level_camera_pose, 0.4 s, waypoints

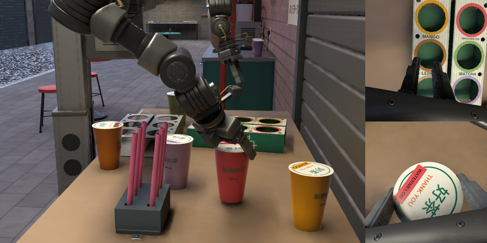R 127 331 1049, 47 73 49, 71 1 -71, 93. L 214 251 1672, 34 93 -16, -42 0 -91, 20. Base. Camera 469, 0 24 97, 100 0 0
R532583512547573549571501429093 L554563668534593484458500409020 B500500500

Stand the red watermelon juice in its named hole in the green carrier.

R535567523548573549571500430090 L553563668534593484458500409020
